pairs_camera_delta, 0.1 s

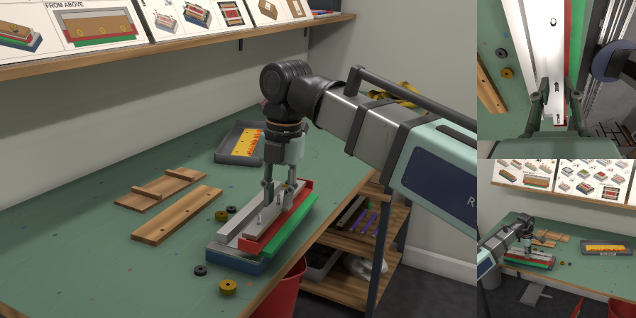R 75 78 898, -3 93 36, 90 19 -40, 26. Base. Camera 469, 3 -93 -36

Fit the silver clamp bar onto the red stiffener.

position x=+1 y=+6 z=+2 grip=-9 | base forward=+0 left=+0 turn_left=+0.0
